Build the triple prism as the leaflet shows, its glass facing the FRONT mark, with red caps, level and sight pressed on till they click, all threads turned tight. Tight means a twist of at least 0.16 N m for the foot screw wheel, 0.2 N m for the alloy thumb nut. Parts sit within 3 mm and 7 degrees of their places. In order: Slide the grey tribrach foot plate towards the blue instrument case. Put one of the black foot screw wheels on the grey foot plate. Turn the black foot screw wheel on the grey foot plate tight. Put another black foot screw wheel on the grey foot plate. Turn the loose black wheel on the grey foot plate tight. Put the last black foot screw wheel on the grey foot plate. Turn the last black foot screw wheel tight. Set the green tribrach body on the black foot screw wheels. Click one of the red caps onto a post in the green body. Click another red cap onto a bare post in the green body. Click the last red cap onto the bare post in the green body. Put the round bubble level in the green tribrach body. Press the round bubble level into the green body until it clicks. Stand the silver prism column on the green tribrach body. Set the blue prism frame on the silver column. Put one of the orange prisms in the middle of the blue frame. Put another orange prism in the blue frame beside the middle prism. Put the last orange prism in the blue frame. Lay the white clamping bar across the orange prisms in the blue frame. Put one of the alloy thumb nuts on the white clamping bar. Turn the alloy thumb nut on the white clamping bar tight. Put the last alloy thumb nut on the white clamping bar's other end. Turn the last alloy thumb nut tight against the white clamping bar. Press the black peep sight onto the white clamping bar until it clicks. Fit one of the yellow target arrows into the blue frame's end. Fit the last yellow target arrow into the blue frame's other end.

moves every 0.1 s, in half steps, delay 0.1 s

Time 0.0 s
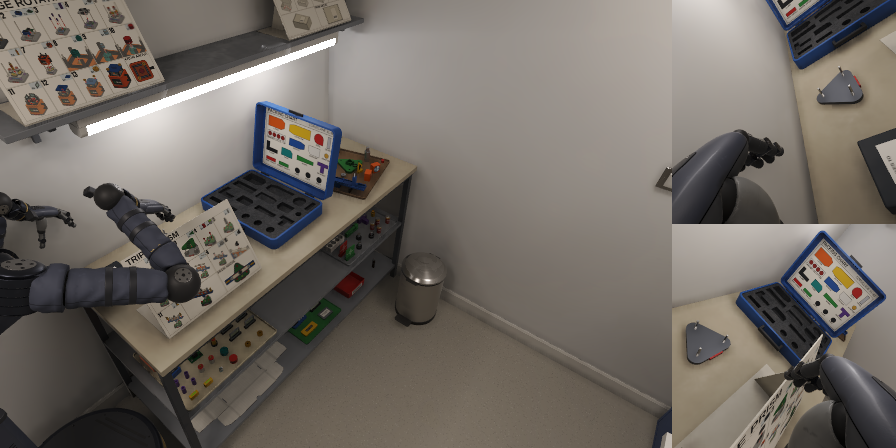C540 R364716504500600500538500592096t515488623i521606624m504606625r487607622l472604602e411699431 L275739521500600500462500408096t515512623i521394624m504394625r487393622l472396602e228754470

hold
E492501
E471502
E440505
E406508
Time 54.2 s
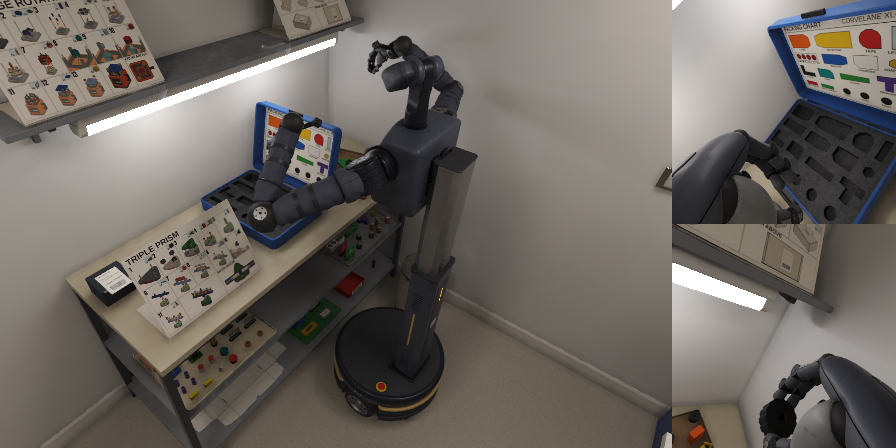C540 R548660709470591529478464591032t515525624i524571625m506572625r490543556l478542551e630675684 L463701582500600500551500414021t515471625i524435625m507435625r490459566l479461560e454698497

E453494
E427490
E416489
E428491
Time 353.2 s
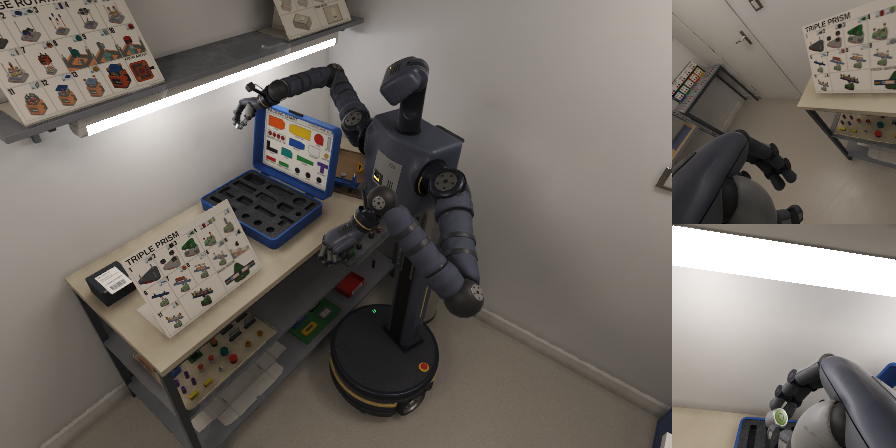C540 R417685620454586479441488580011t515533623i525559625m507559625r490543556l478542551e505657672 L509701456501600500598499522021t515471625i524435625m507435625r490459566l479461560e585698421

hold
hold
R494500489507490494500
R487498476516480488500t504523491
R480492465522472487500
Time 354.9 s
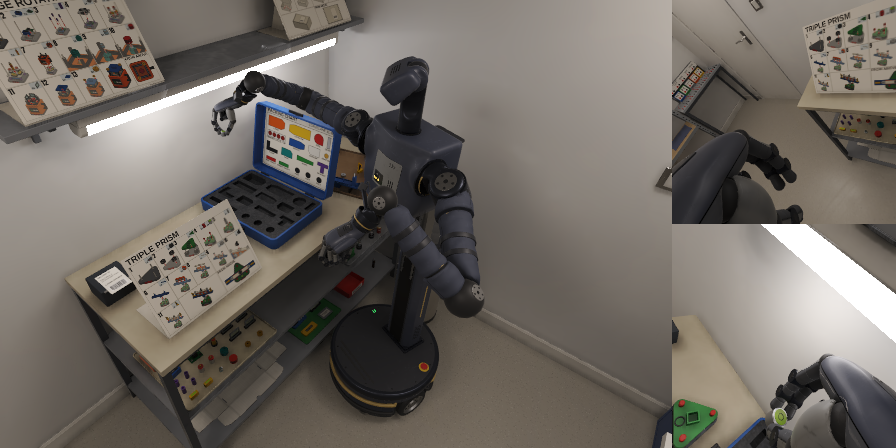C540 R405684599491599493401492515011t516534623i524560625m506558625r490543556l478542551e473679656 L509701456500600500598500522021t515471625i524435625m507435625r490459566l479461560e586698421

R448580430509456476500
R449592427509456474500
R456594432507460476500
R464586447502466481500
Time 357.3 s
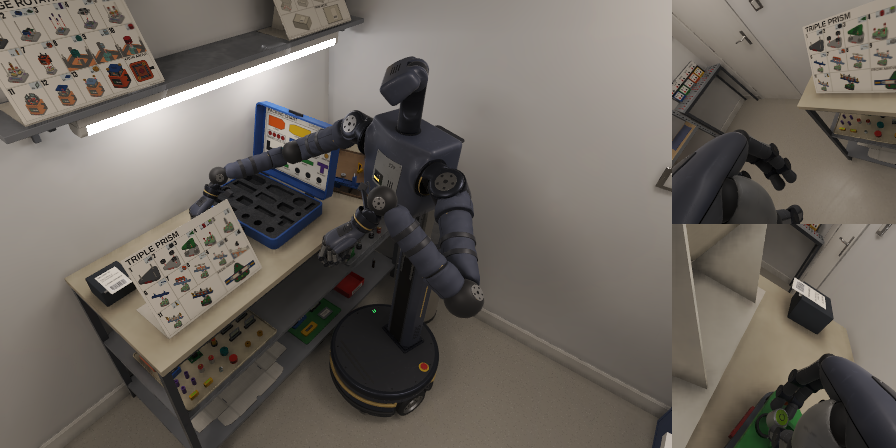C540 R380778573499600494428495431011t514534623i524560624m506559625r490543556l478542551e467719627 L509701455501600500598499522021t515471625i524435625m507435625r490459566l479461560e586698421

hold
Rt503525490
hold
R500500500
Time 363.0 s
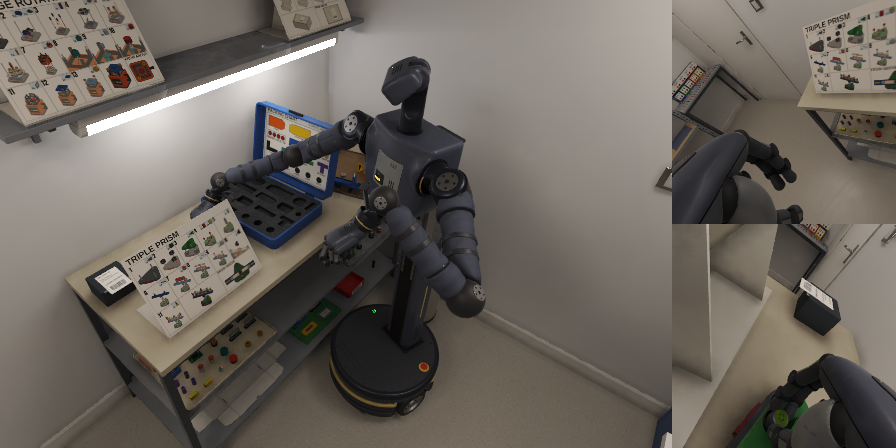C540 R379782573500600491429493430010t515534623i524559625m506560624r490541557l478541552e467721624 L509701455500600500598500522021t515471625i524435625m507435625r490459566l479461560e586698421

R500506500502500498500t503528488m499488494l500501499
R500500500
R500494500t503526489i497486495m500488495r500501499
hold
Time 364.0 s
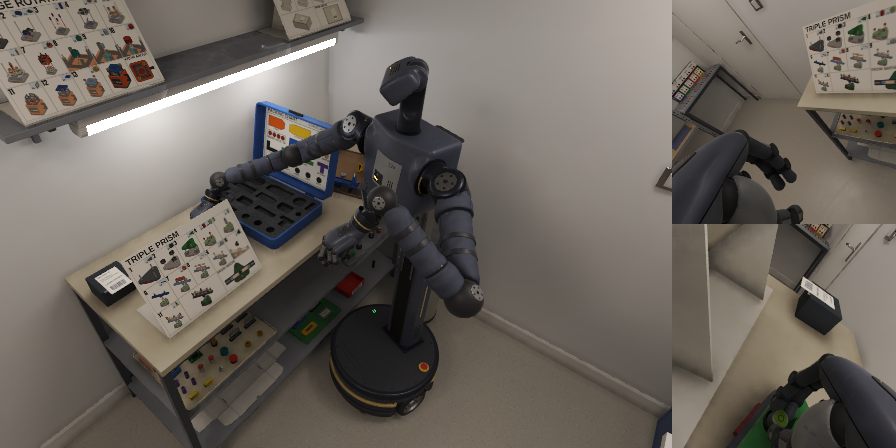C540 R379782573501600491429495430011t514534623i524559625m506560624r489543556l478542551e467721624 L508701455501600500598499522021t515471625i524435625m507435625r490459566l479461560e585698421

R500492500
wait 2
Rt501511497i499494498m500495498
Rt500499500i500499500m500499500
Rt500499500i500502500m500502500
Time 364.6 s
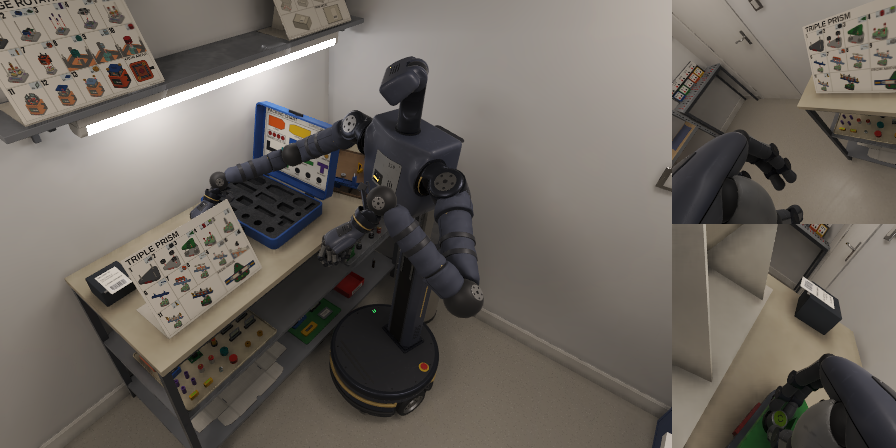C540 R379781573501600491429495430013t515532624i525559625m506561625r489543556l478542551e466720625 L508701455501600500598499522021t515471625i524435625m507435625r490459566l479461560e586698421

Rt500498500i500503500m500503500
Rt500498500i500504500m500504500
Rt500495500i500507500m500506500r500499502l500499501
Ri499506500r501496503l500500503
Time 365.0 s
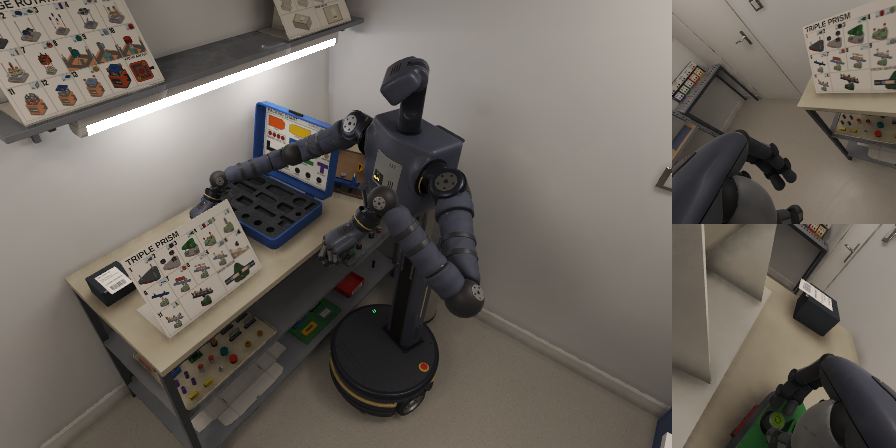C540 R379780573501600491429494430020t514529624i525563625m506565625r490543556l478541551e466719625 L509701455500600500598500522021t515471625i524435625m507435625r490459566l479461560e586698421

Ri499505500m500503500r500499505l500499503
Rr500499503l501498506
Rt501499500r500501505
Rr500499505
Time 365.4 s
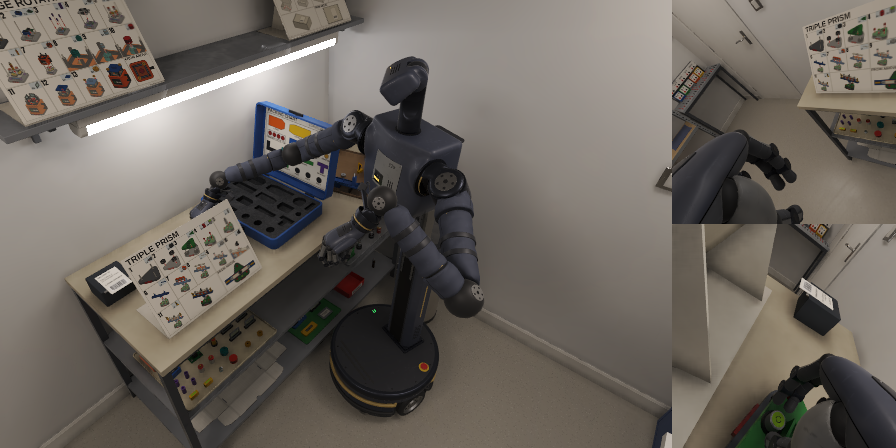C540 R379781573501600491429494430027t514526624i524568625m506568625r490541561l478539557e466719625 L509701455501600500598499522021t515471625i524435625m507435625r490459566l479461560e586698421

Rr500499505
Rr500500502l500500502
Rr500500501
R502490500
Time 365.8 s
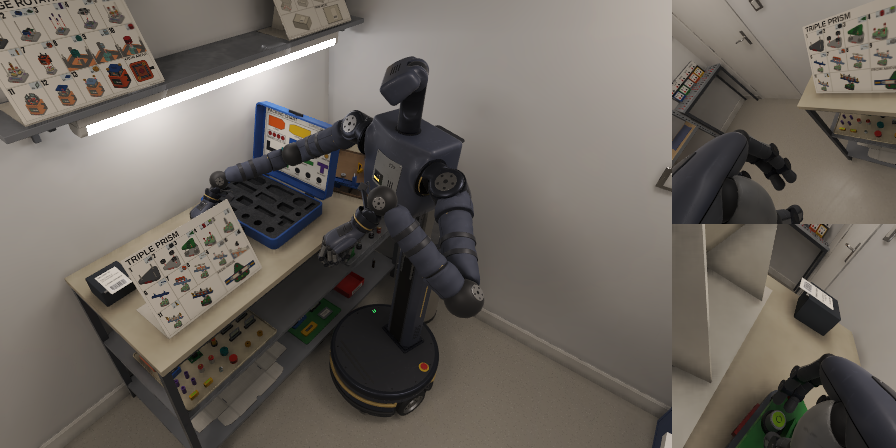C540 R379781573501600491429494430028t515525624i524568625m506568625r490540566l478539559e466719625 L509701455501600500598499522021t515471625i524435625m507435625r490459566l479461560e586698421

R502474500l501500500
R500452502497502495500
R499430504493504487500
R500408502492504483500t500492500i500508500m500509500
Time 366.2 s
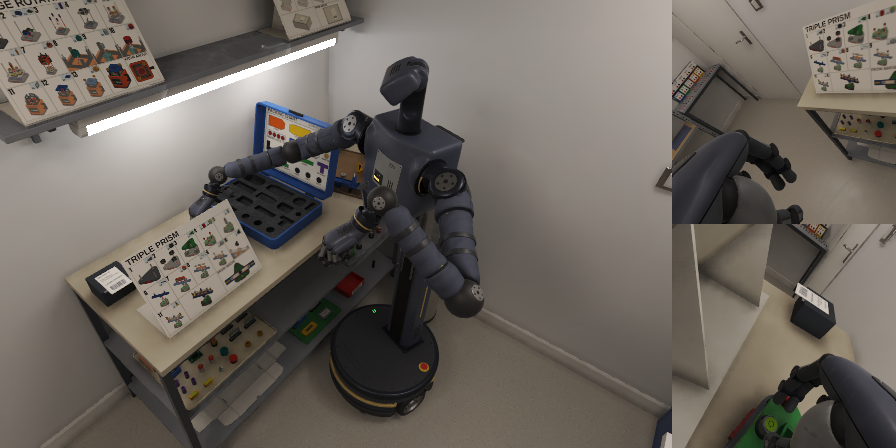C540 R380771573505599489428496431028t515525624i524568625m506568625r490540566l479539559e465716628 L509701455501600500598499522021t515471625i524435625m507435625r490459566l479461560e586698421

R504390499494504481500
R514384497498504480500
R520388496502504481500
R525400494507504486500
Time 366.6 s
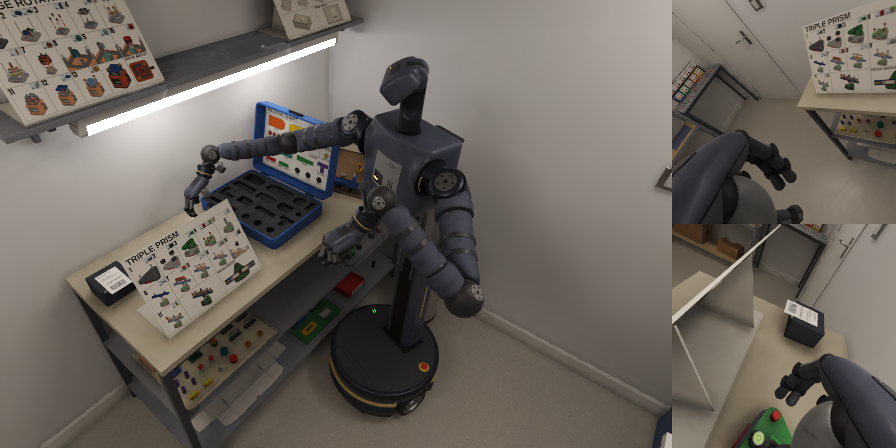C540 R383748572518597487426504433043t515518624i524576625m506577625r490540566l479539559e462707630 L509701455501600500598499522021t515471625i524435625m507435625r490459566l479461560e586698421

R527412492510506488500
R525422494510508492500
R524430497509508494500
R524438497507508496500e494470511
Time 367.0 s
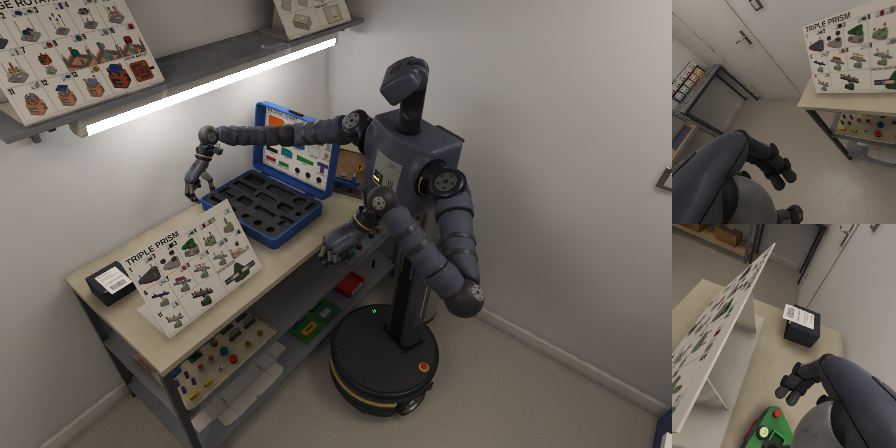C540 R388730572523597492423514438044t515518624i524576625m506577625r490540566l479539559e460701632 L509701455501600500598499522021t515471625i524435625m507435625r490459566l479461560e586698421

R522446499508508498500
R519448502508510500500
R519448502509510502500
R519448504507510503500
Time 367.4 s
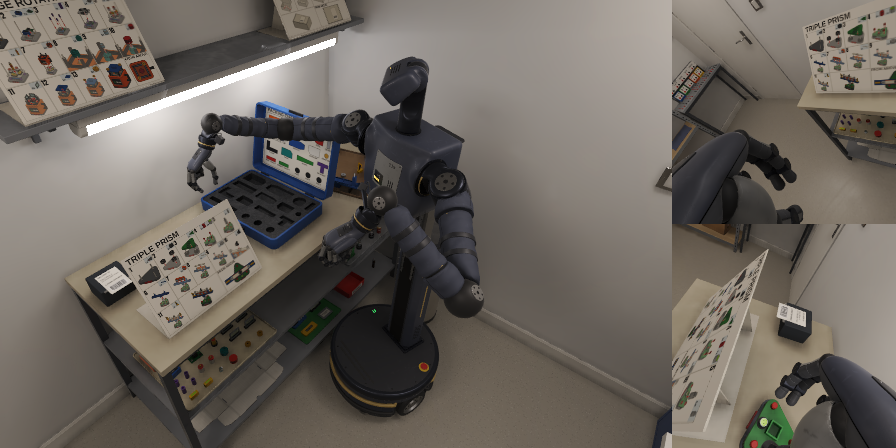C540 R393719572522597496418517445044t515518624i524576625m506577625r490540566l479539559e459696634 L509701455501600500598499522021t515471625i524435625m507435625r490459566l479461560e585698421

R518450506505510503500
R518448508505510505500
R517448513506512507500
R518448517504514509500
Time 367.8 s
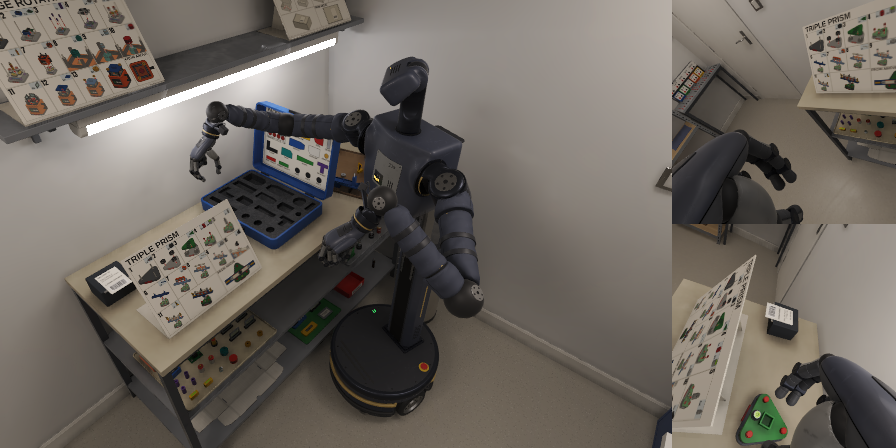C540 R396708574518598499413515452044t515518624i524576625m506577625r490540566l479539559e459692637 L509701455501600500598499522021t515471625i524435625m507435625r490459566l479461560e585698421

R523446520502516510500
R526438527501520512500
R534428535500524516500
R545422545498530519500
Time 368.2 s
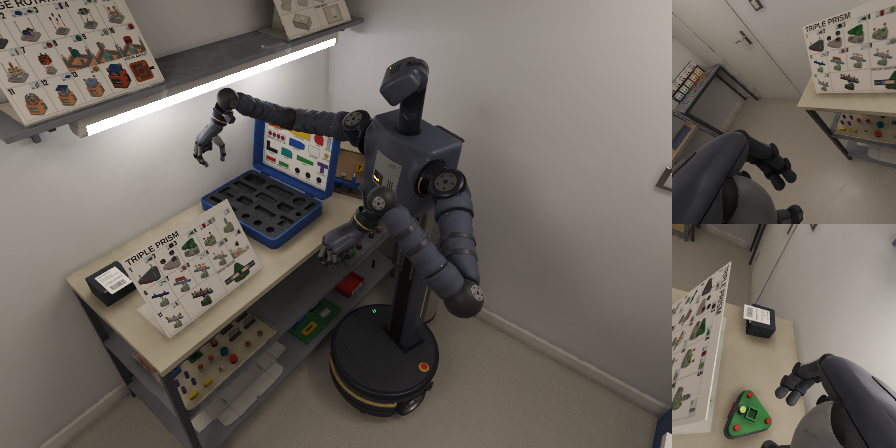C540 R401697578510599498407509464044t515518624i524576625m506577625r490540566l479539559e461688641 L508701455501600500598499522021t515471625i524435625m507435625r490459566l479461560e585698421

R557424555495538522500
R559444553494538520500
R552472540497532513500
R541496526497526507500
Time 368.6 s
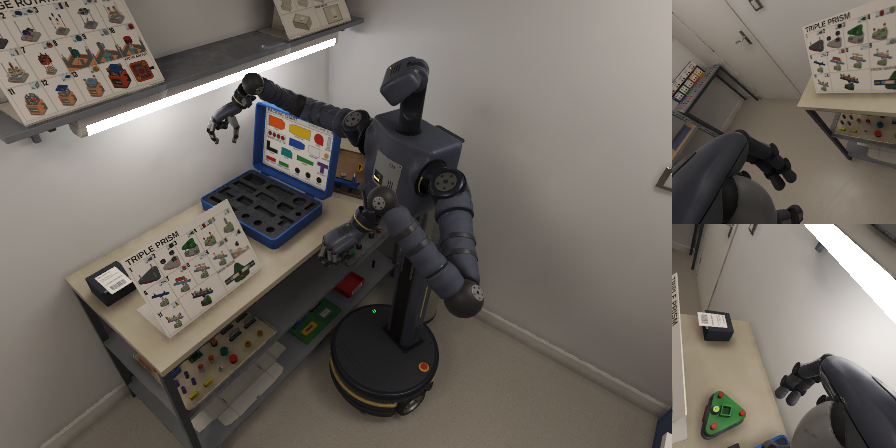C540 R413683590492600494401492492044t515518624i524576625m506577625r490540566l479539559e473678656 L509701456500600500598500522021t515471625i524435625m507435625r490459566l479461560e585698421

R530512516498520502500
R521516510500514500500
hold
R502502502
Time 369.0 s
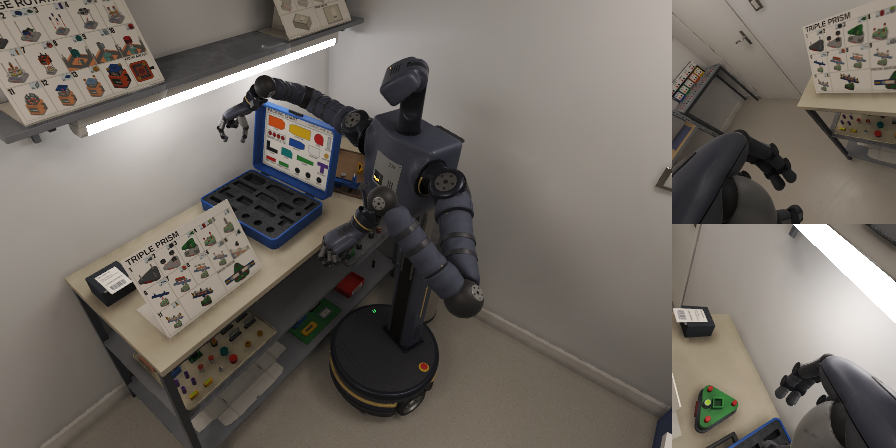C540 R417685592490599494401490503044t515518624i524576625m506577625r490540566l479539559e478674660 L509701455501600500598499522021t515471625i524435625m507435625r490459566l479461560e585698421

hold
hold
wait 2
R500502500
hold
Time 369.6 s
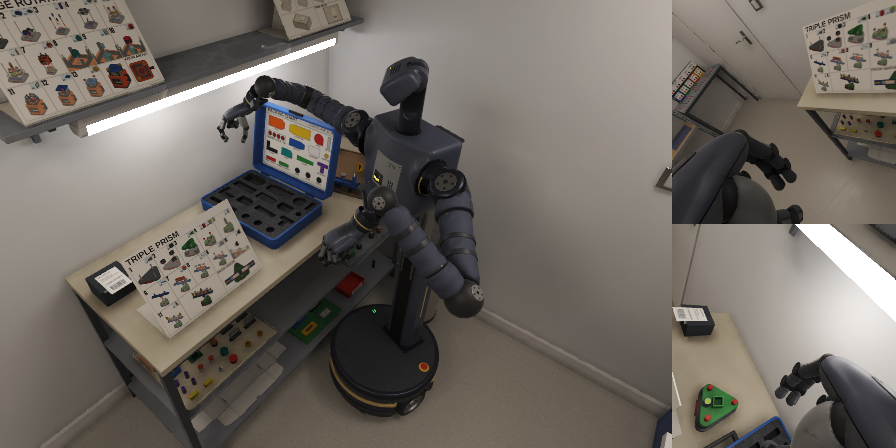C540 R417685592491599494400491503044t515518624i524576625m506577625r490540566l479539559e478674660 L509701455501600500598499522021t515471625i524435625m507435625r490459566l479461560e585698421

R500502500
hold
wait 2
B500500495
B500500485
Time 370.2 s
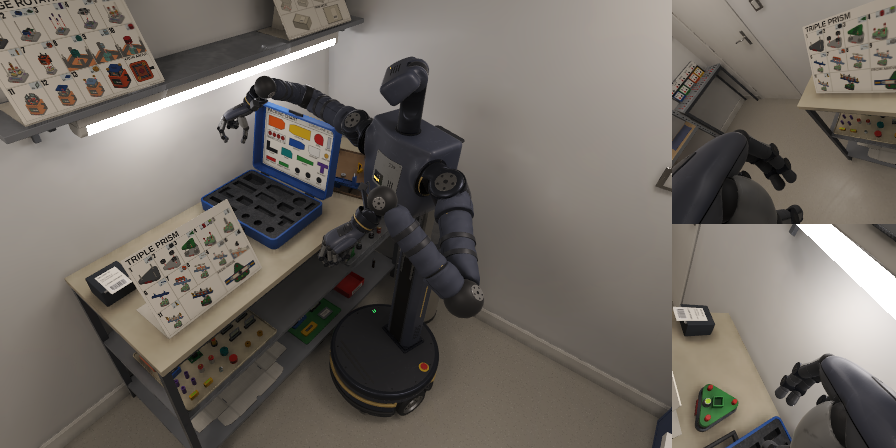C540 R417685593491599494400491503044t515518624i524576625m506577625r490540566l479539559e479674661 L508701456500600500598499521021t515471625i524435625m507435625r490459566l479461560e585698421

B500500474
R501500504 B500500464
L497500505 B500500454
R501500504 B500500445
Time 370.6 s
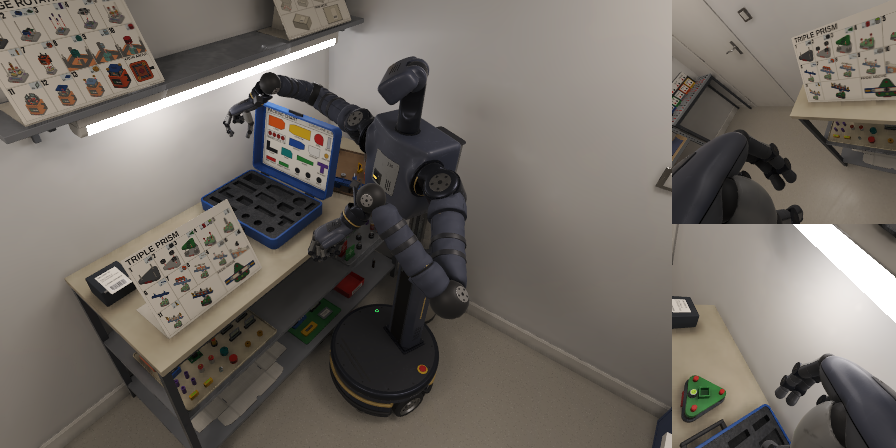C540 R421685605490599495401491511044t515518624i524576625m506577625r490540566l479539559e486674667 L500701461500600500599499513021t515471625i524435625m507435625r490459566l479461560e576698420

R501500504500502500500 B500500438
L500498500 B500500432
B500500426
B500500422
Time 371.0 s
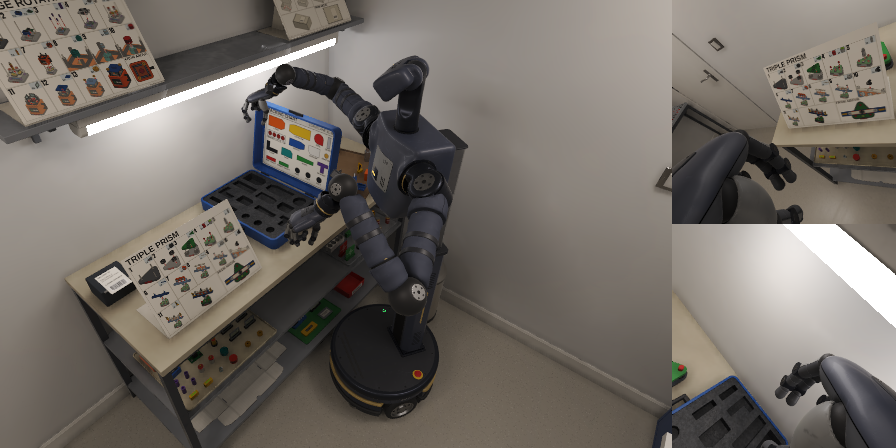C540 R435685638489599498406491533044t515518624i524576625m506577625r490540566l479539559e514674685 L481701480501600500600499491021t515471625i524435625m507435625r490459566l479461560e544698424

R501500502 L501500502 B500500420
B500500420
B500500420
B500500421
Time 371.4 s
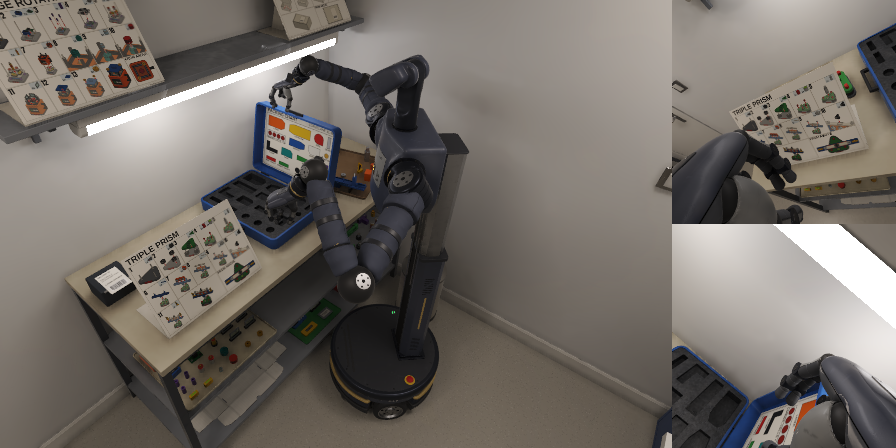C540 R455686665489599500415491552044t515518624i524576625m506577625r490540566l479539559e538673693 L467701501501600500596499471021t515471625i524435625m507435625r490459566l479461560e520698431

B500500425
B500500430
B500500436
B500500443
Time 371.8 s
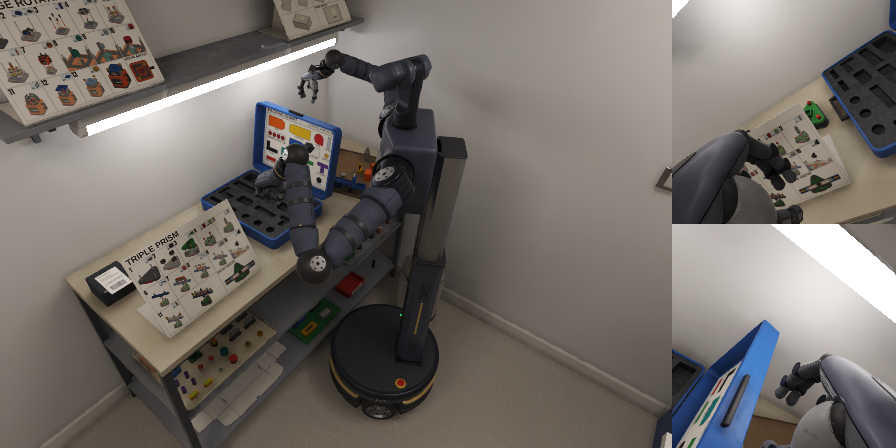C540 R485686690489599502430491571044t515518624i524576625m506577625r490540566l479539559e577673697 L457701528501600500586499449021t515471625i524435625m507435625r490459566l479461560e488698450

B500500452
R499500497 B500500461
R498500496 L499500497 B500500471
B500500481
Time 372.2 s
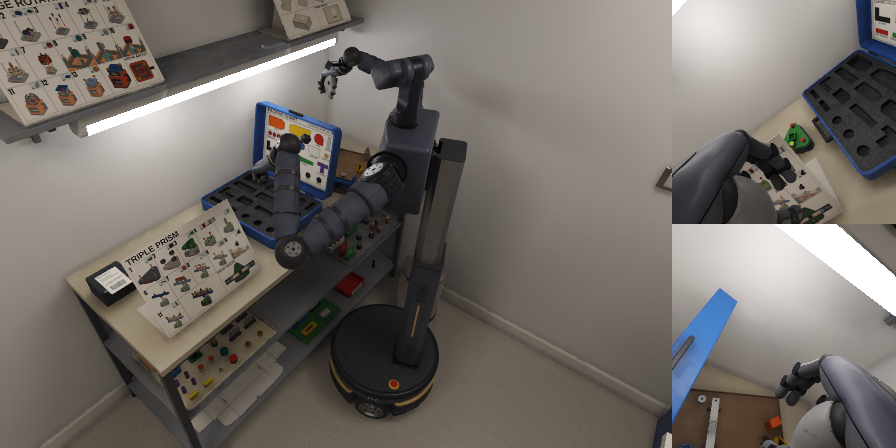C540 R502686700490599504439491579044t515518624i524576625m506577625r490540566l479539559e593674696 L454701543500600500579499439021t515471625i524435625m507435625r490459566l479461560e476698462

R496498498 L499500497
L500500496
R497500496500498500500
R499500497
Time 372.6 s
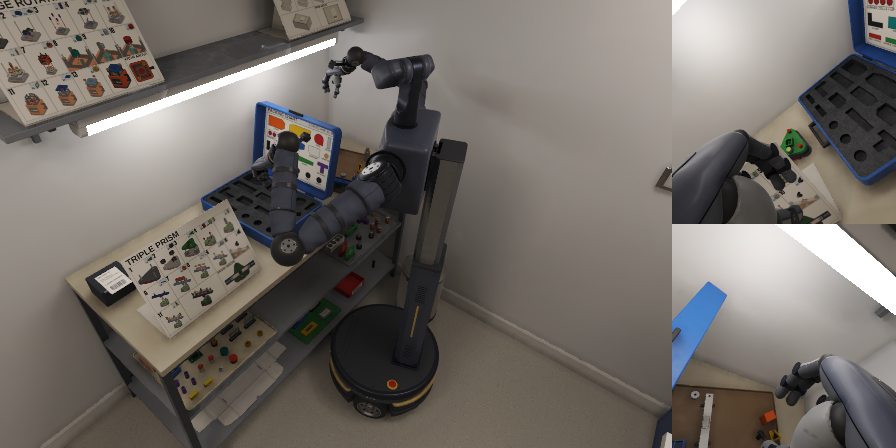C540 R503685701490599504440491580044t515518624i524576625m506577625r490540566l479539559e595674696 L454701544500600500578499438021t515471625i524435625m507435625r490459566l479461560e475698463

hold
hold
hold
hold
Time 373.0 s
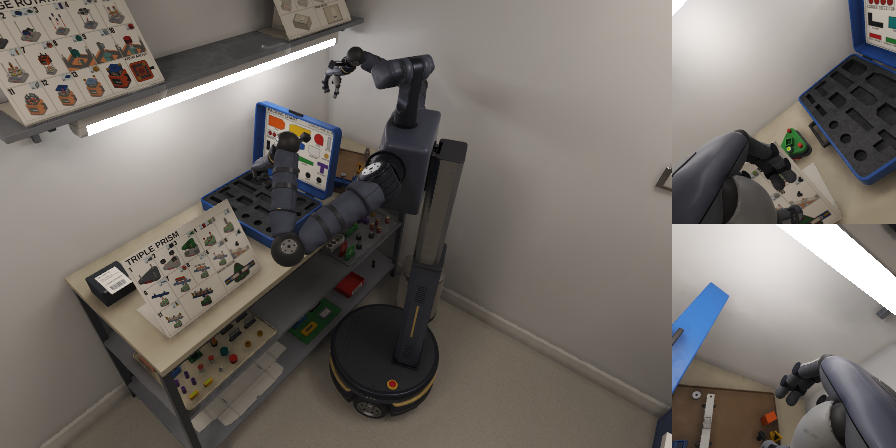C540 R503686701490599504440491579044t515518624i524576625m506577625r490540566l479539559e595674696 L454701544500600500578499438021t515471625i524435625m507435625r490459566l479461560e475698462

R506516510496510498500
R514536525494524495500
R527562545491540491500
R536582558490552488500
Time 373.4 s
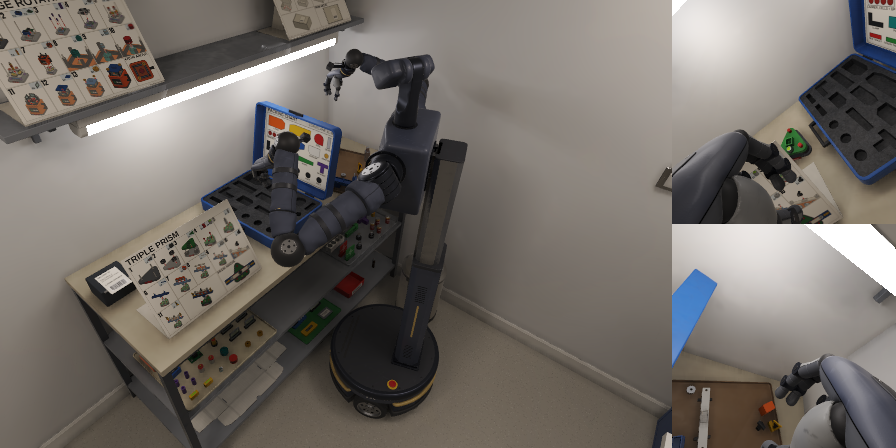C540 R506693705494600501453496588044t515518624i524576625m506577625r490540566l479539559e596673695 L454701544500600500578499438021t515471625i524435625m507435625r490459566l479461560e475698462

R543588562492554489500
R545584558494552490500
R546578552496550491500
R544574546496548494500
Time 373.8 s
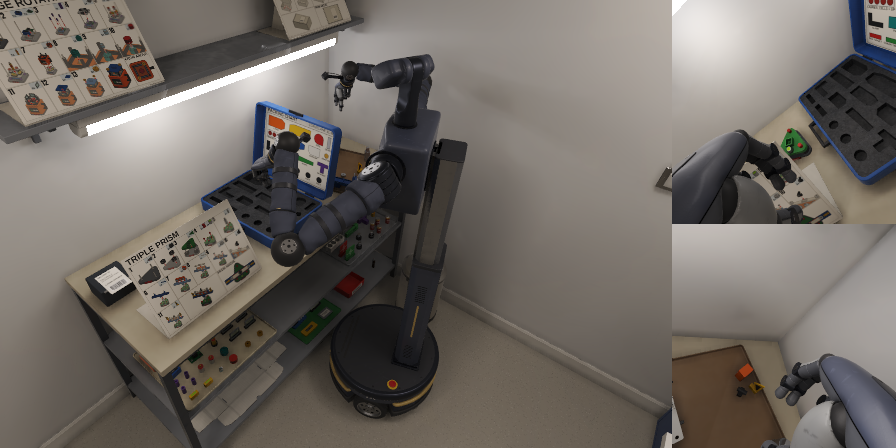C540 R516711718500600496490504599044t515518624i524576625m506577625r490540566l479539559e599671695 L454701544500600500578499438021t515471625i524435625m507435625r490459566l479461560e475698462

R545568545498546495500
R545564540498542495500
R542558537498538495500
R541554534500536496500
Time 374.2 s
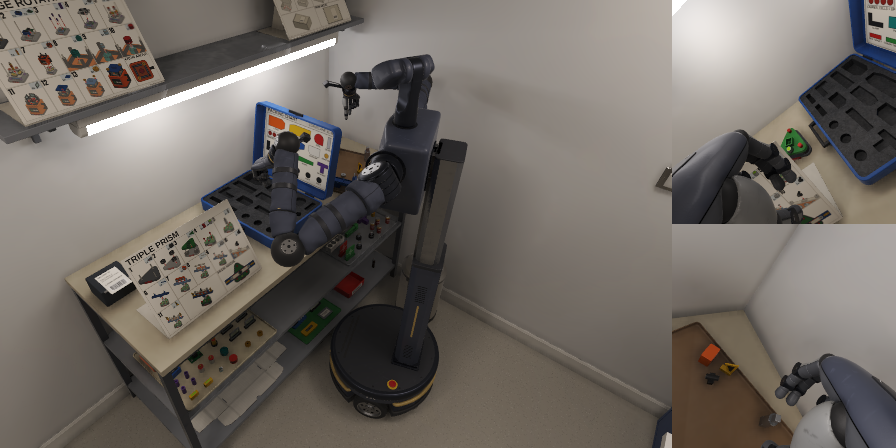C540 R525725727502600494522506597044t515518624i524576625m506577625r490540566l479539559e599671695 L454701544500600500578499438021t515471625i524435625m507435625r490459566l479461560e475698462

R542552532502536496500
R546550534503538495500
R556560537503544495500
R563568540504550496500
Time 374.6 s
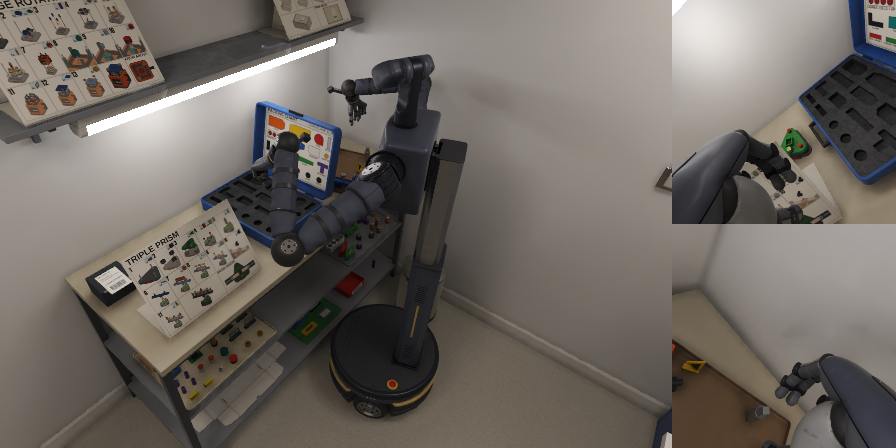C540 R535737734504600494550503587044t515518624i524576625m506577625r490540566l479539559e598673695 L454701544500600500578499438021t515471625i524435625m507435625r490459566l479461560e475698462

R561570535504550496500
R553566528504546496500
R544564520505544498500
R536564513504542500500
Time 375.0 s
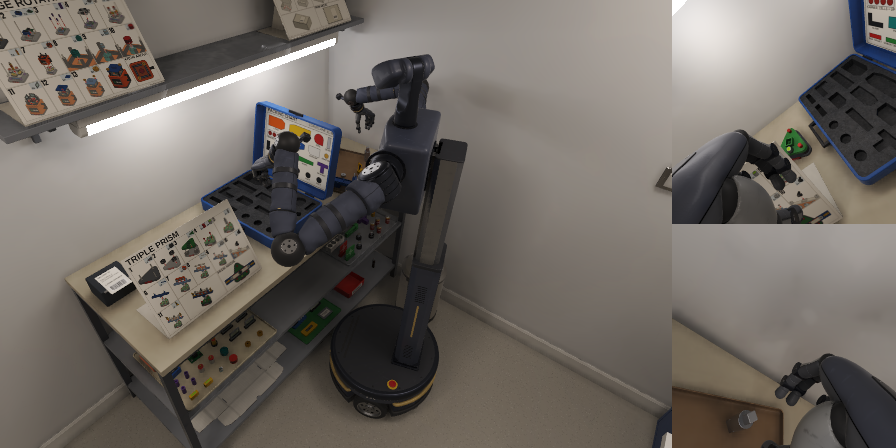C540 R546750740504600496574500567044t515518624i524576625m506577625r490540566l479539559e596676696 L454701544500600500578499438021t515471625i524435625m507435625r490459566l479461560e475698462

R527564509506540501500
R521566506505538503500
R513560502504534504500
R506548501504526504500
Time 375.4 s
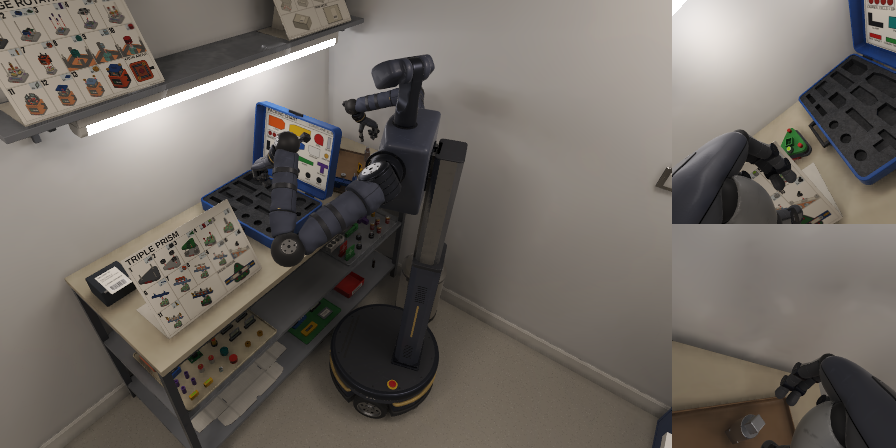C540 R552765742501600499592500540044t515518624i524576625m506577625r490540566l479539559e592686696 L454701544500600500578499438021t515471625i524435625m507435625r490459566l479461560e475698462

R503528499504514502500
R501508498502506501500
hold
R500498500
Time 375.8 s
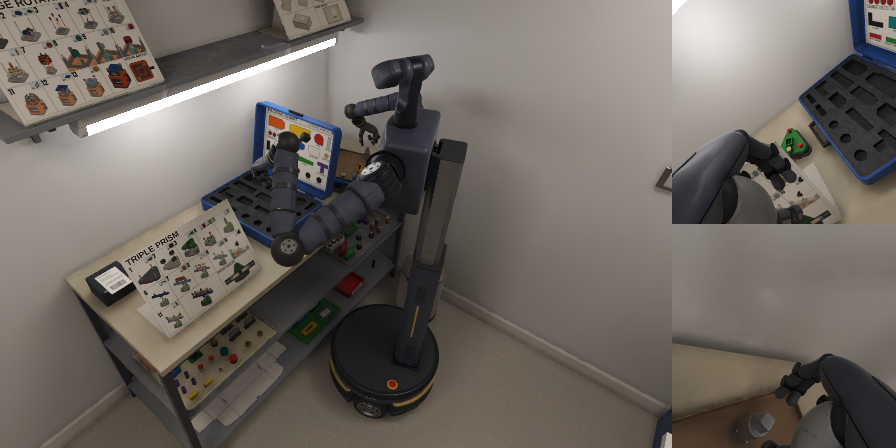C540 R552769742500600500594500533044t515518624i524576625m506577625r490540566l479539559e591689696 L454701544500600500578499438021t515471625i524435625m507435625r490459566l479461560e475698462

R499502502
R501520503
R501538503500502500500t500502500i500498500m500497500
R499552502t500506500m500498500
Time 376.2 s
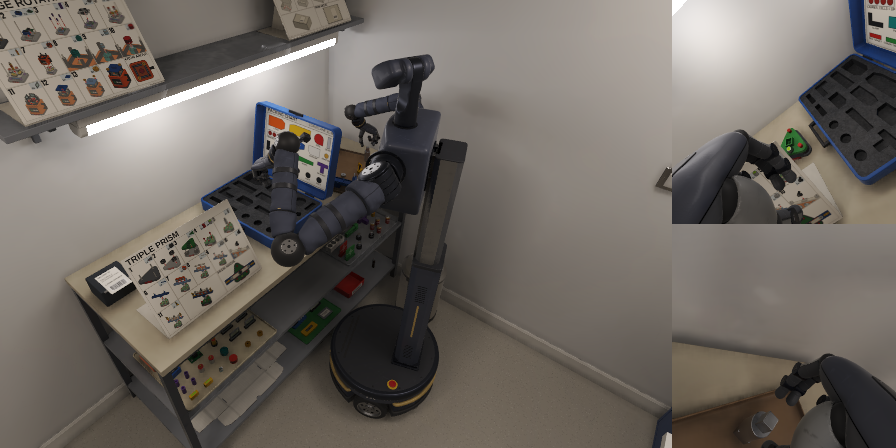C540 R552772742500600500594500533044t515518624i524576625m506577625r490540566l479539559e590690695 L454701544500600500578499438021t515471625i524435625m507435625r490459566l479461560e475698462

R499556502t500502500i500498500m500498500
R500554500t500507500i500497500m500498500
R501546498t500501500
R501526498t500509500i500490500m500490500
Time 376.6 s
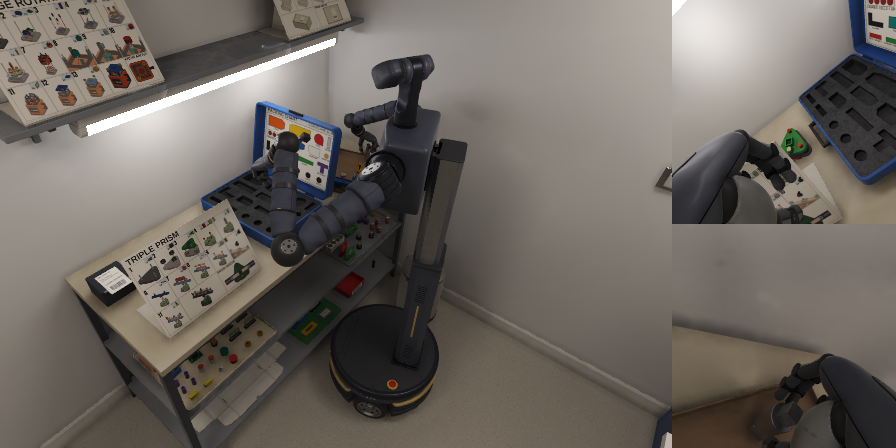C540 R552784743500600500595500532034t515524624i524572625m506573625r490540566l479539559e586699694 L454701544500600500578499438021t515471625i524435625m507435625r490459566l479461560e475698462

Rt500507499i500496500m500496500
Rt502522494i499489498m500490497r500500497l500500498
R500500500t500502499i500497499m500498499r500500501l500501500
Rt501516495i499489497m499490497r500500499l500500499
